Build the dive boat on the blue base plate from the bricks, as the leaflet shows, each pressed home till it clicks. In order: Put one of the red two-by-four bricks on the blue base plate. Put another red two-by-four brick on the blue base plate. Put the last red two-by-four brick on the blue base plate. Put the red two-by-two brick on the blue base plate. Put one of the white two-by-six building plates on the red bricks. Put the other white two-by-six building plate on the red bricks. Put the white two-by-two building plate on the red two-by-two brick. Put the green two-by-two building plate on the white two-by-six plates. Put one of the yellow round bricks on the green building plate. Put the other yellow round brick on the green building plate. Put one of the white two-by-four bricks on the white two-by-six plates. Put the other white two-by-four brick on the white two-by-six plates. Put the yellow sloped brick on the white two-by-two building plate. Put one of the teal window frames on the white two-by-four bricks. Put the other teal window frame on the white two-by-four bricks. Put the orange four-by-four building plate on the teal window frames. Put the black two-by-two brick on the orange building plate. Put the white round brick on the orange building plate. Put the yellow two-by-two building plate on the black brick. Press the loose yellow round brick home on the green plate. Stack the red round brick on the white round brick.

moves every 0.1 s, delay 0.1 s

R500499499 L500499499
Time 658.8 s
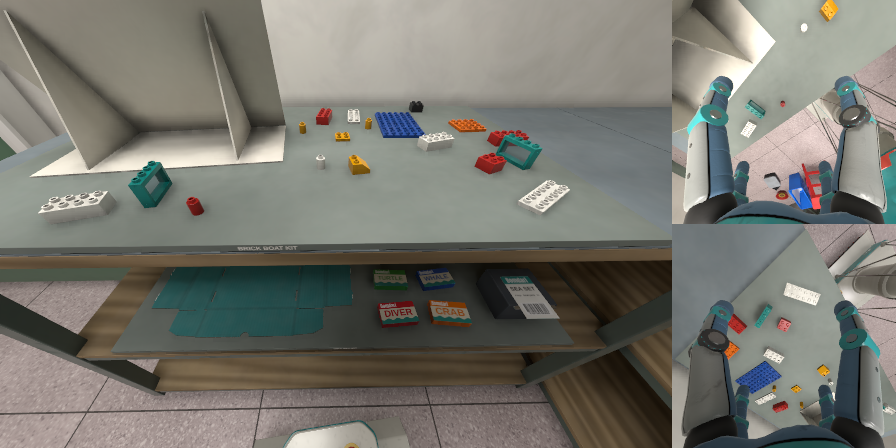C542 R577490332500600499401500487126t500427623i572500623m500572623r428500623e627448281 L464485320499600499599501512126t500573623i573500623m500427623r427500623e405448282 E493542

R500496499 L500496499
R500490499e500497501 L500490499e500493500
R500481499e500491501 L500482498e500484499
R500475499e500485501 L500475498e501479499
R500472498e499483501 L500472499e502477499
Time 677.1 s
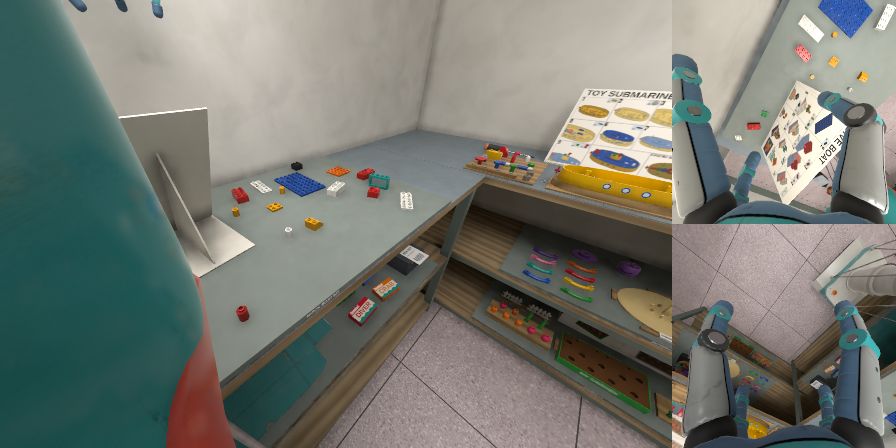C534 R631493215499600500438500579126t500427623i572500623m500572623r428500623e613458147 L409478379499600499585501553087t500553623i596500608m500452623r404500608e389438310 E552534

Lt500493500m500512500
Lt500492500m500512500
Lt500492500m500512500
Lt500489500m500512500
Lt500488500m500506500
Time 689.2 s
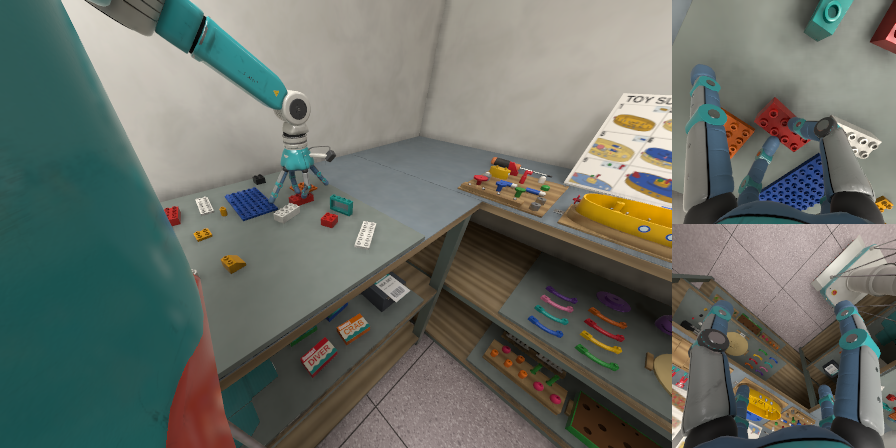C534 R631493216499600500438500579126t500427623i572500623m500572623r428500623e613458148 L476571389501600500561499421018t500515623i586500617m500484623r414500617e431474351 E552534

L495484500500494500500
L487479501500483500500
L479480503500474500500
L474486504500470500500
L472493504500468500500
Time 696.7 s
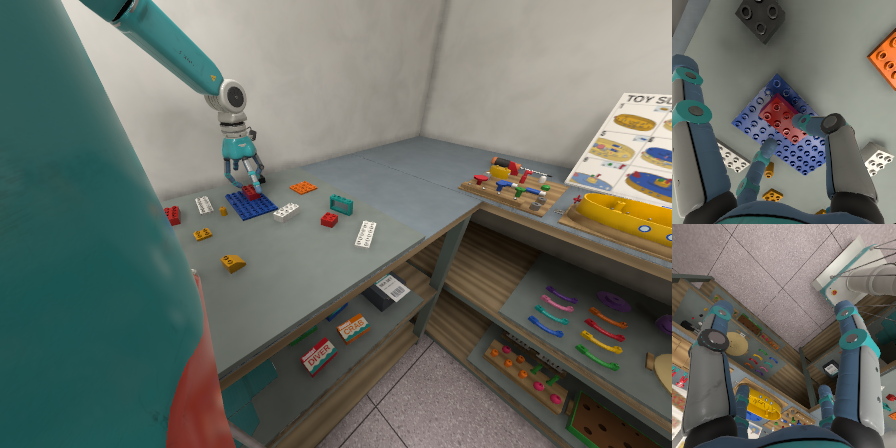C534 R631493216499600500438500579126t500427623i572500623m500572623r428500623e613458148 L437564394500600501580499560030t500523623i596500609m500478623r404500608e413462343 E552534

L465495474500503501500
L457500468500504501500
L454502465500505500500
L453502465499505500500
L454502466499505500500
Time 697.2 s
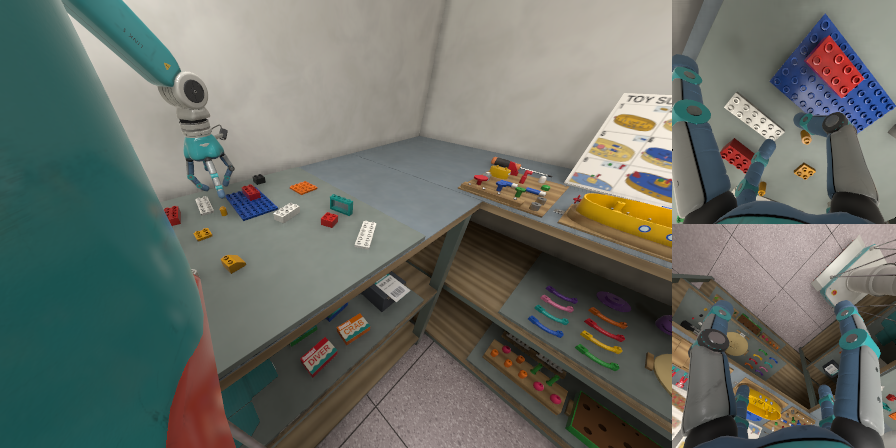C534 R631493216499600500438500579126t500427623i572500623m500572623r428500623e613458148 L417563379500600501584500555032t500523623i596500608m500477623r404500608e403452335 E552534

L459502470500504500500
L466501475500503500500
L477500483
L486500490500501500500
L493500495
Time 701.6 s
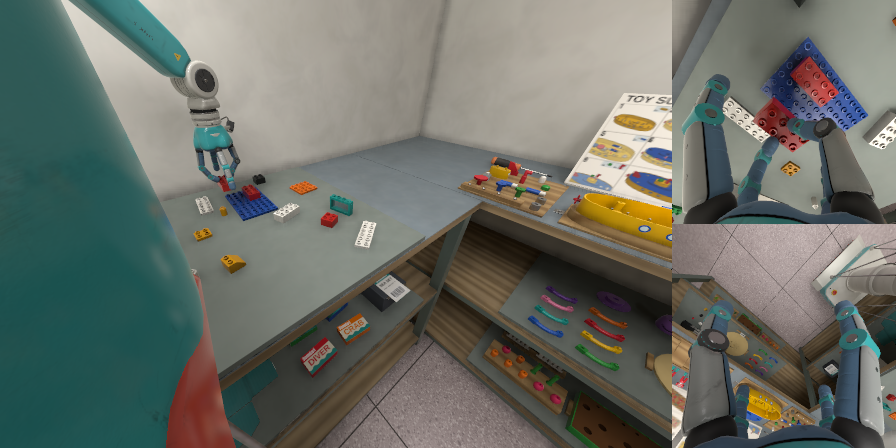C534 R631493216499600500438500578126t500427623i572500623m500572623r428500623e613458147 L430559389500600500579500562018t500514623i575500621m500483623r424500621e408457340 E552534

L503510502
L499506500
L498501499
hold
hold
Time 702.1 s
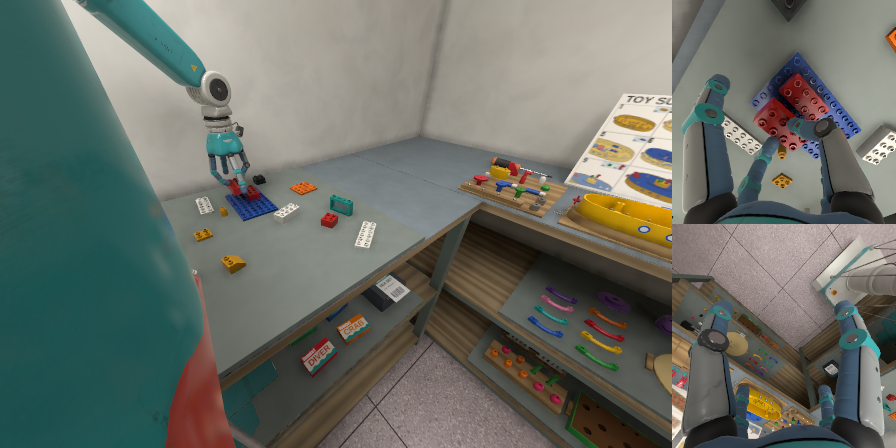C534 R631493216499600500438500579126t500427623i572500623m500572623r428500623e613458148 L432563390500600500578500562018t500514623i575500621m500483623r424500621e410459341 E552534

L501501500499500500500
L502504501
L502509501498501499500
L501512500498502499500
L500510500
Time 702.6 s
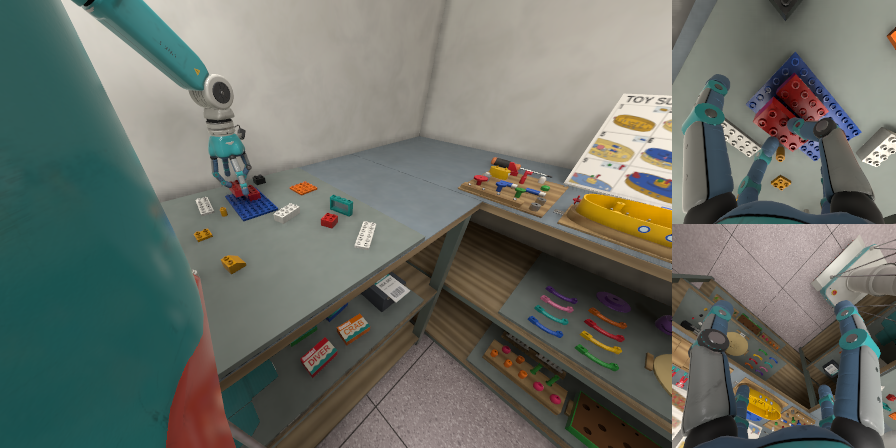C534 R631493216499600500438500579126t500427623i572500623m500572623r428500623e613458148 L432566391501600498579501561018t500514623i575500621m500483623r424500621e411463343 E552534

L500507500
hold
hold
hold
L500499500
L500500500
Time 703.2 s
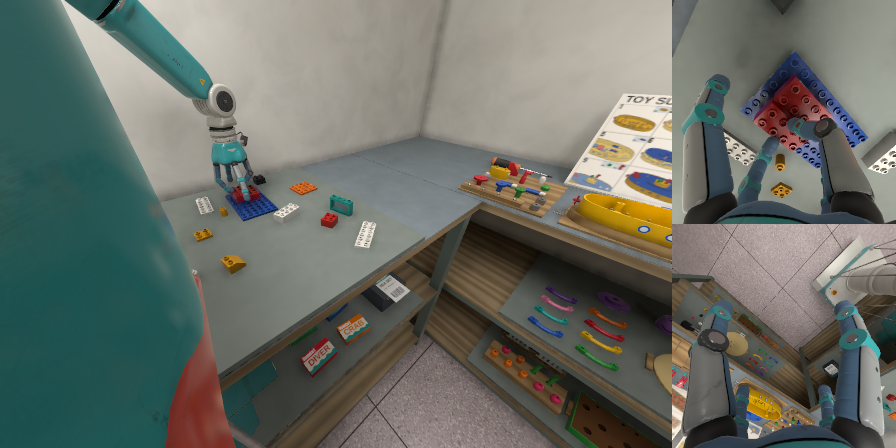C534 R631493216499600500438500579126t500427623i572500623m500572623r428500623e613458148 L432568391501600497579501561018t500514623i575500621m500483623r424500621e412464343 E552534

L500501500
L500501500
L500501500
L499501500
hold
hold
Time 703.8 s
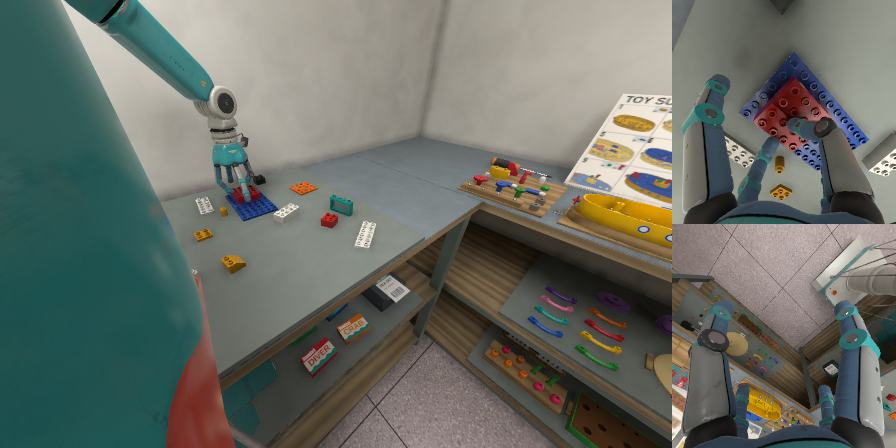C534 R631493216499600500438500579126t500427623i572500623m500572623r428500623e613458148 L433569391501600498579501561018t500514623i575500621m500483623r424500621e413465344 E552534

L500503499t500491496i501500500m500513494
L500506499t500485492i503500499m500522488r498500499
L499508499t500481488i502500499m500528482r499500500
L499511499i500500501r500500501
L500514499i499500501
L500515499i498500501r501500500
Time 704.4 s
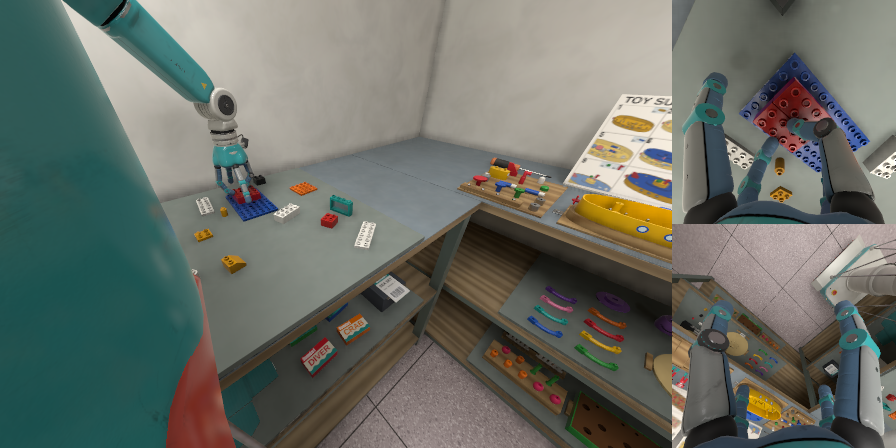C534 R631494216499600500438500579126t500427623i572500623m500572623r428500623e613458148 L433570391501600498579501561018t500513622i577500621m500482623r422500622e413466345 E552534

Li499500500r499500499
hold
Li499500500r501500500
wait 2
L499509499
L499505499
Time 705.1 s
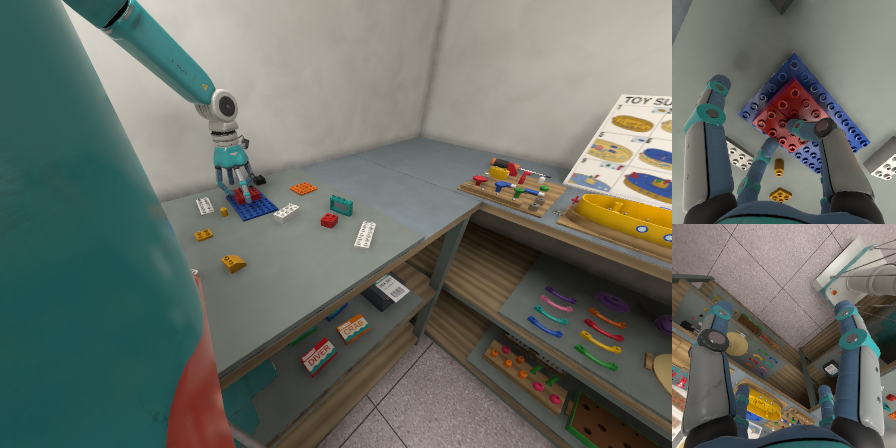C534 R631494216499600500438500579126t500427623i572500623m500572623r428500623e613458148 L433570391501600498579501561018t500513622i575500622m500481623r424500622e413466345 E552534

L499502499
L500498499i501500500
L500497499500500500500t500487493i506500497m500523488r495500498
Lt500498498i512500494m500509496r486500492
L499498500t500506501i517500489m500499500r485500490
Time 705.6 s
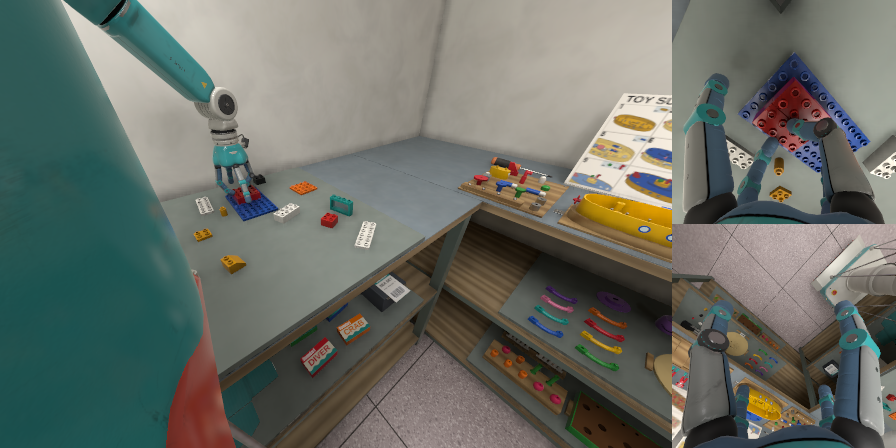C534 R631493216499600500438500579126t500427623i572500623m500572623r428500623e613458148 L433570391500600498579501561018t500514623i580500620m500482623r420500620e413465344 E552534

Lt500507501m500497500r484500489
Lt500506501i511500492
Li506500496
Li504500497
L500498500t500503500
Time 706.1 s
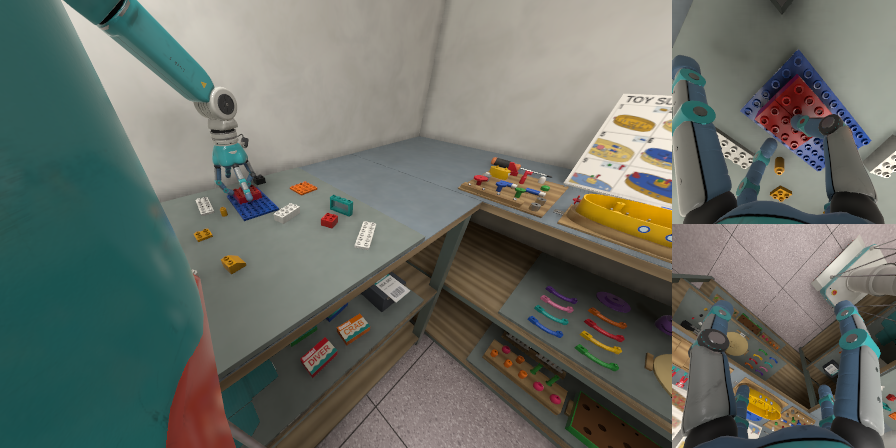C534 R631493216499600500438500579126t500427623i572500623m500572623r428500623e613458148 L433570391501600498579501561026t500520623i596500609m500480623r404500609e413465344 E552534

L500493499
L500486499t500507500m500496500
L499476499500497500500t500513500m500487500
L497470498500493500500t500519500m500480500
L490472495500484500500t500517500m500480500
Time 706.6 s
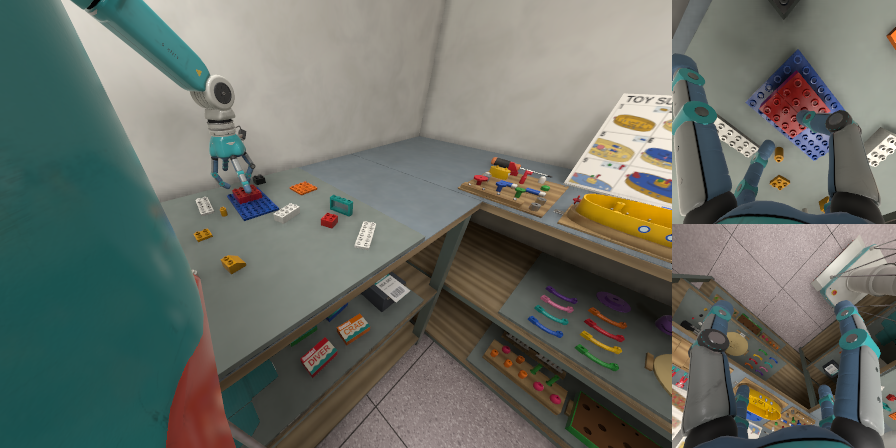C534 R631493216499600500438500579126t500427623i572500623m500572623r428500623e613458148 L432561390501600498576501565050t500533623i597500608m500470623r404500608e410459341 E552534

L483480491500475500500
L479487489501469500500
L479492489501468500500
L480493489500468500500
L481493490500468500500
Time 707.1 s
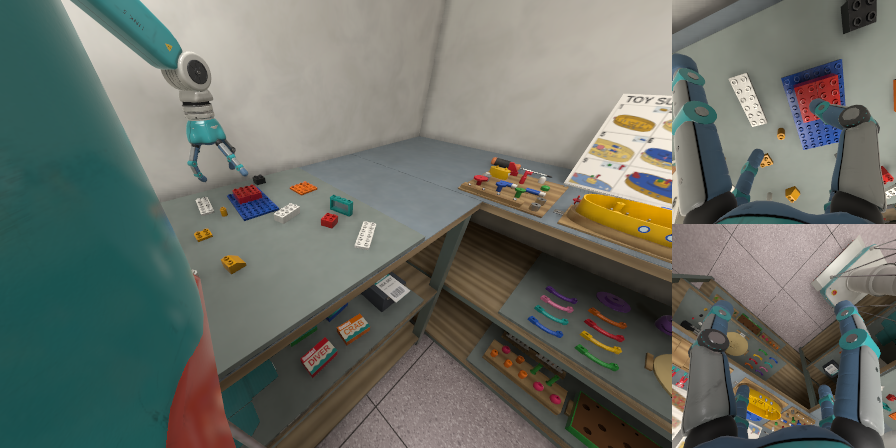C534 R631493216499600500438500579126t500427623i572500623m500572623r428500623e613458148 L424555386501600499538500593074t500544623i597500608m500456623r404500608e405452336 E552534

L479493489501468500500
L478493489501469500500
L481494490500476500500
L486495493500484500500
L492497496500492500500
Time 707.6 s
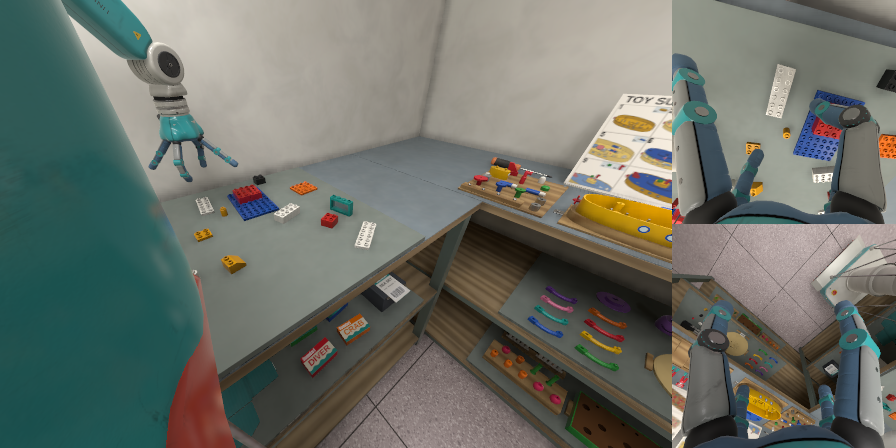C534 R631493216499600500438500579126t500427623i572500623m500572623r428500623e613458148 L413551380500600500485500599074t500544623i597500608m500456623r404500608e401446331 E552534

hold
hold
hold
B497500501
B488500502
B475500505
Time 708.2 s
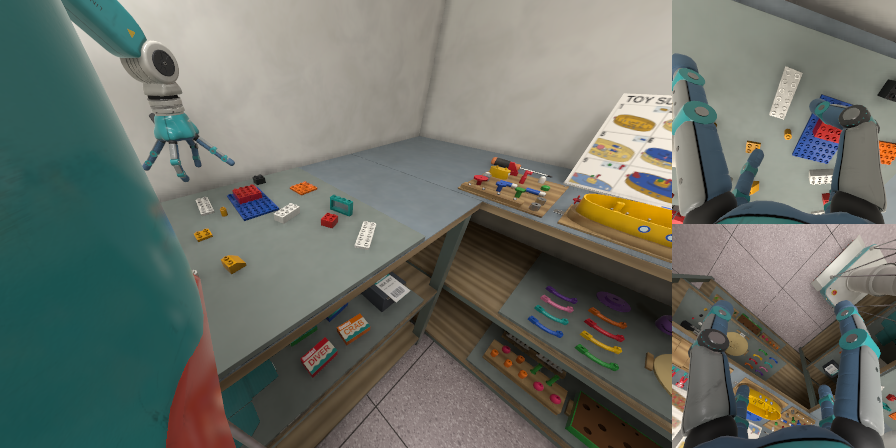C535 R631493216499600500438500578126t500427623i572500623m500572623r428500623e613458147 L412551380500600500482500598074t500544623i597500608m500456623r404500608e401446330 E552534

B463500508
B452500510
B444500512
B439500514
B437500515
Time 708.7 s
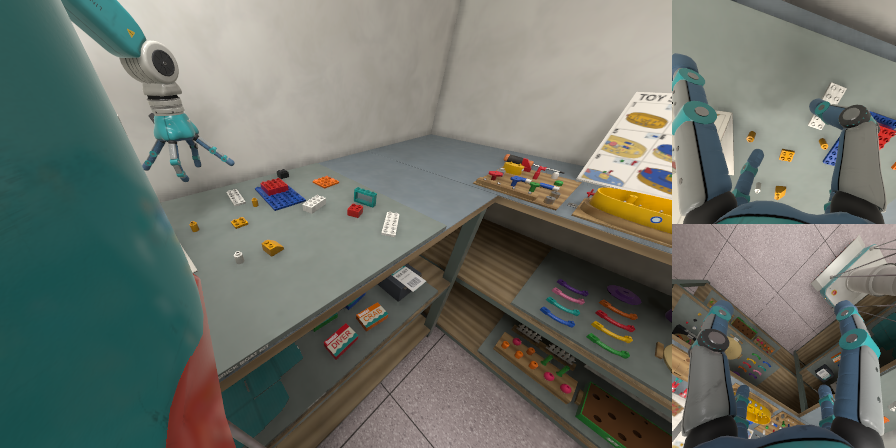C535 R631493216499600500438500578126t500427623i572500623m500572623r428500623e610458146 L412551380500600500483500598074t500544623i597500608m500456623r404500608e397445328 E552534

B439500515
B443500515
B451500515
B461500514
L501499501 B473500512
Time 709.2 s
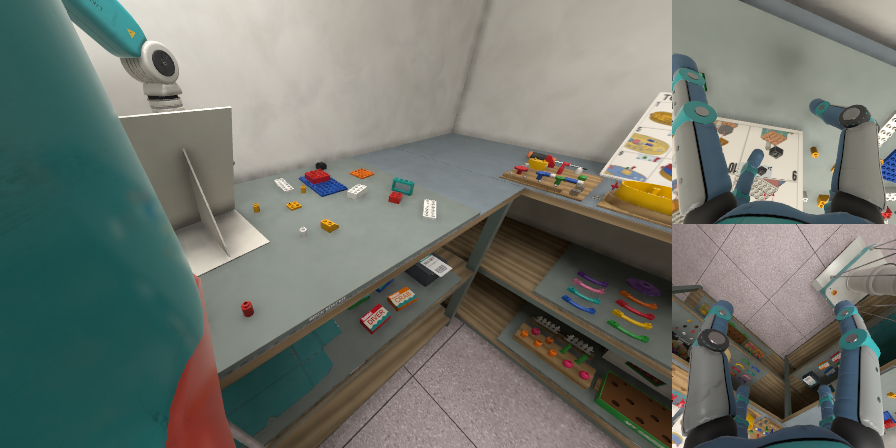C534 R631493216499600500438500579126t500427623i572500623m500572623r428500623e613458148 L412551380500600500483500598074t500544623i597500608m500456623r404500608e401446331 E552534

B486500509
B491500504
B484500500
B472500496
B460500493
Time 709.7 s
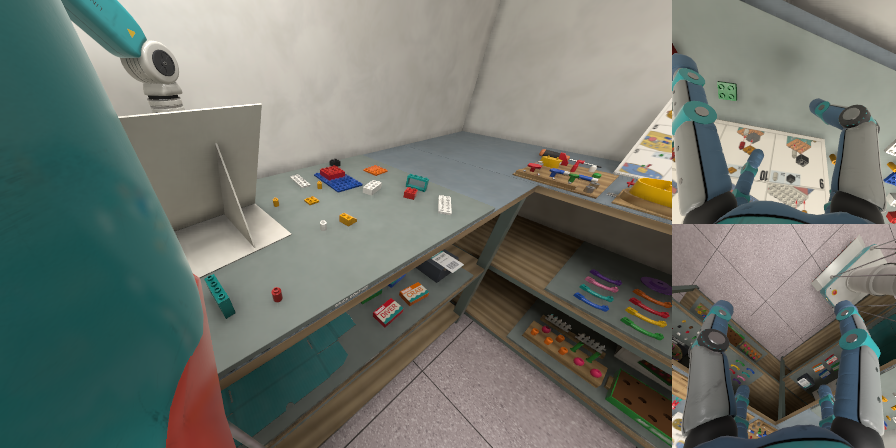C535 R631494216499600499438500578126t500427623i572500623m500572623r428500623e610458145 L412551380500600500483500598074t500544623i597500608m500456623r404500608e398445328 E552534

B450500491
B443500488
B438500486
B437500486
L498499499500500500500 B440500487
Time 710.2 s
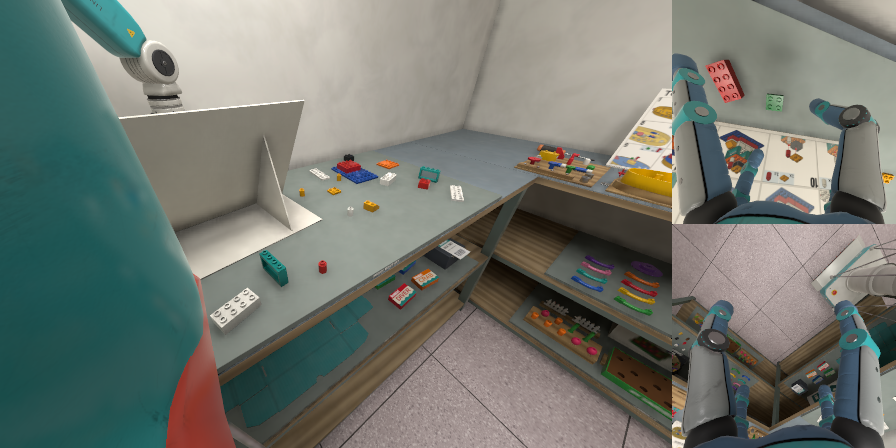C535 R631494216499600500438500578126t500427623i572500623m500572623r428500623e612458147 L412551380500600500483500598074t500544623i597500608m500456623r404500608e400445330 E552534

B445499487
B453499489
B465499490
B478499491
hold
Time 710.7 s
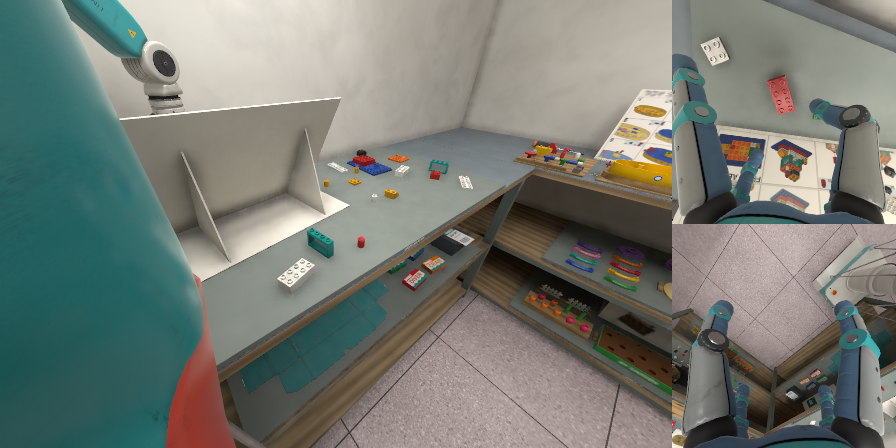C534 R631493216500600500438500579126t500427623i572500623m500572623r428500623e614458148 L412551380500600500483500598074t500544623i597500608m500456623r404500608e402446331 E552534

hold
hold
hold
hold
hold
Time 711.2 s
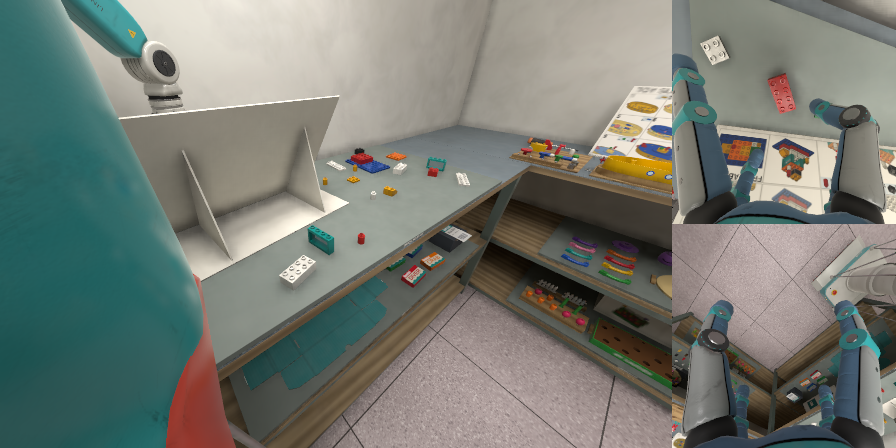C535 R631493216499600500438500578126t500427623i572500623m500572623r428500623e613458147 L412552380500600500483500598074t500544623i597500608m500456623r404500608e401446330 E552534

hold
hold
hold
L499499499500499500500
L499504500500493501500
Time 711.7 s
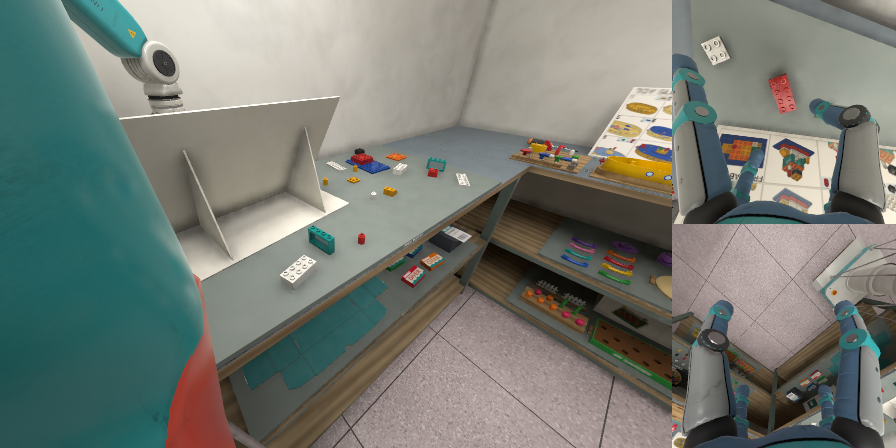C534 R631493216499600500438500579126t500427623i572500623m500572623r428500623e613458148 L412551380500600500482500598074t500544623i597500608m500456623r404500608e401446331 E552534

L498508501500485502500
L498511502499478503500
L497511502499474503500
L498511501498473503500
L498510501497472504500
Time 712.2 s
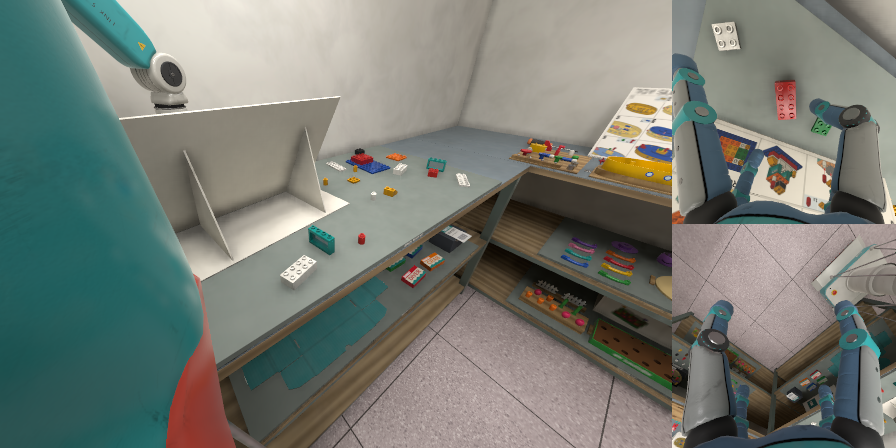C534 R631493216499600500438500579126t500427623i572500623m500572623r428500623e613458148 L411557381496600497450500586074t500544623i597500608m500456623r404500608e403450334 E552534

L498510501497472503500
L497511501497472503500
L497511501497472503500
L497511502497473502500
L497511502497477501500
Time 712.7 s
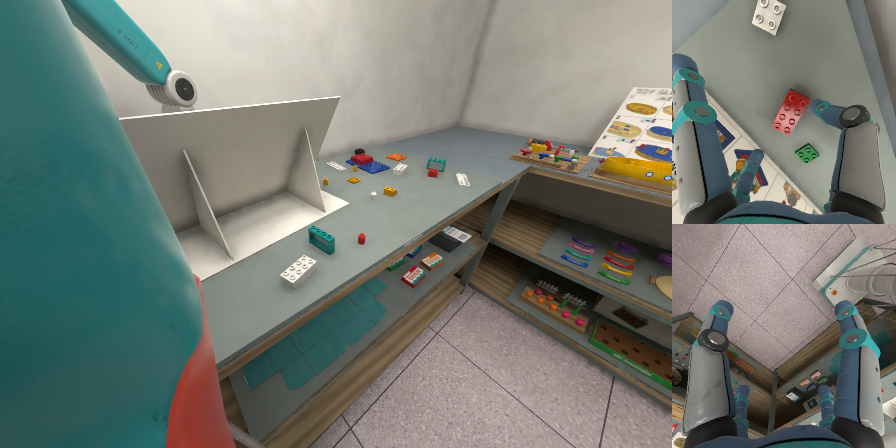C534 R631493216499600500438500579126t500427623i572500623m500572623r428500623e613458148 L410563381493599488414500550074t500544623i597500608m500456623r404500608e406458338 E552534

L497510501497482501500
L498505500499489501500
L499501500
L499499500500500500500
hold
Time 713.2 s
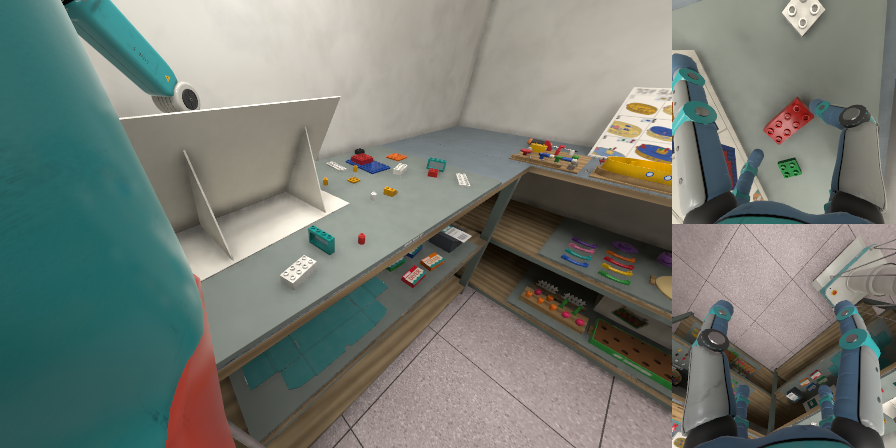C534 R631493216499600500438500579126t500427623i572500623m500572623r428500623e613458148 L409567382494599484404499529074t500544623i597500608m500456623r404500608e407462340 E552534

hold
L501502500
L501505500
L501511500
L500514500
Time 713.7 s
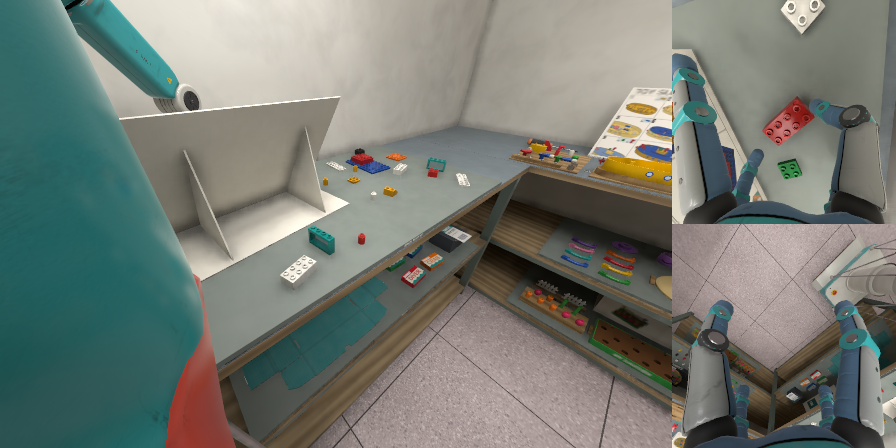C534 R631493216499600500438500579126t500427623i572500623m500572623r428500623e613458148 L409568382495598483405500530074t500544623i597500608m500456623r404500608e407463340 E552534

L500513500
L500508500
L500503500
hold
hold
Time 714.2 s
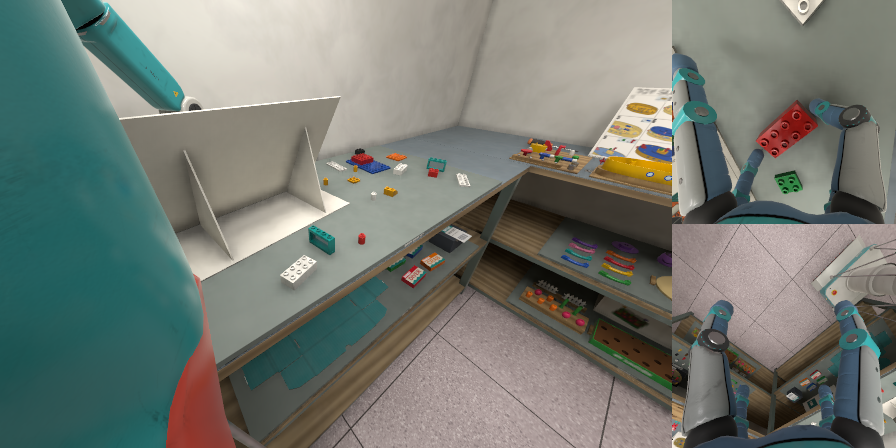C534 R631493216499600500438500579126t500427623i572500623m500572623r428500623e613458148 L409574382494598483405500530074t500544623i597500608m500456623r404500608e409467342 E552534

Lt500496500m500504500
Lt500488500m500512500
Lt500491499i499500501m500513498r501500501
Lt500498500i499500500m500502500r501500500
Lt500492498m500511497
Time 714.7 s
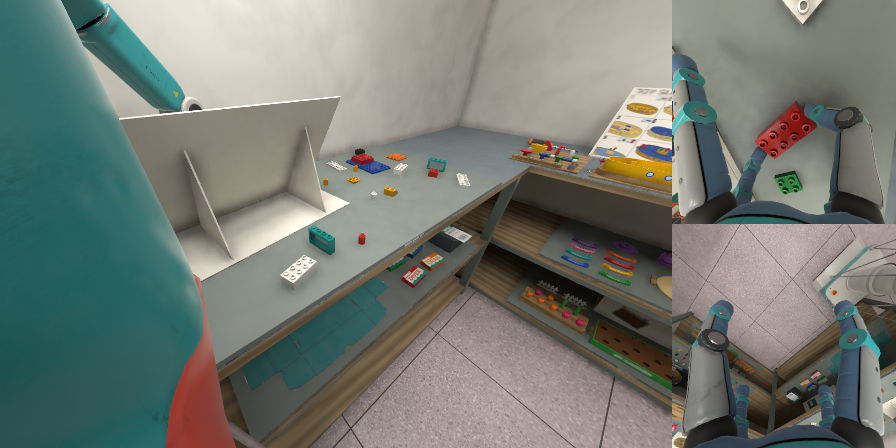C534 R631493216499600500438500579126t500427623i572500623m500572623r428500623e613458148 L409574382494598483405500530060t500537623i596500609m500463623r404500609e409467342 E552534

Lt500478493i498500502m500528490r502500502
Lt500468486i497500503m500542478r503500503
Lt500467485i495500504m500544476r504500503
Lt500467484i494500504m500545475r505500504
Lt500468485i495500504r505500504
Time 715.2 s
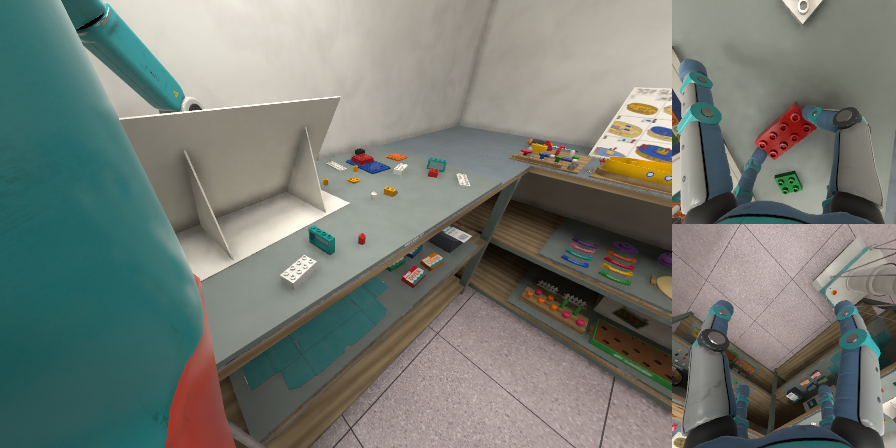C534 R631493216499600500438500579126t500427623i572500623m500572623r428500623e613458148 L409574382494598483405500530057t500534622i591500613m500464622r409500613e409467342 E552534

L500498500i495500503r505500504
L500494500i495500503r503500502
L500488500
L500478499i496500503r501500500
L500472499i495500502r502500501
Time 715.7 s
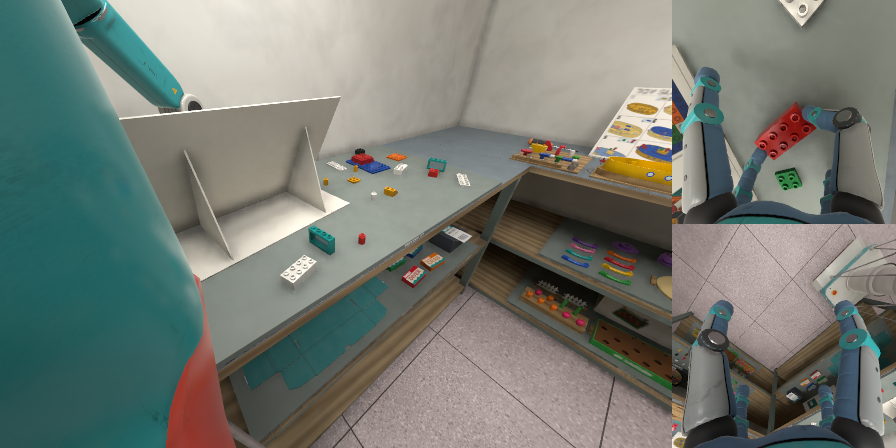C534 R631493216499600500438500579126t500427623i572500623m500572623r428500623e613458148 L410570382494598483405500530056t500534622i583500618m500464622r415500617e408464341 E552534

L499475499i497500502r503500502
L499483499i500500499r505500503
L500491500i498500501r504500502
Li499500500r501500501
Li497500501r501500500
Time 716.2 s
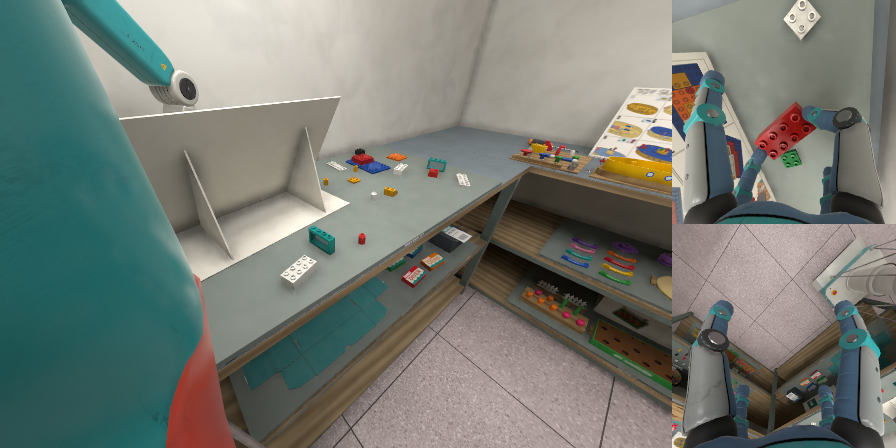C534 R631493216499600500438500579126t500427623i572500623m500572623r428500623e613458148 L410561382495598483405500530056t500534622i579500620m500464622r420500620e406458339 E552534

hold
L499499499i497500501r499500499 B501500499
Lr502500501 B507500498
B519500496
L502500501 B533500494
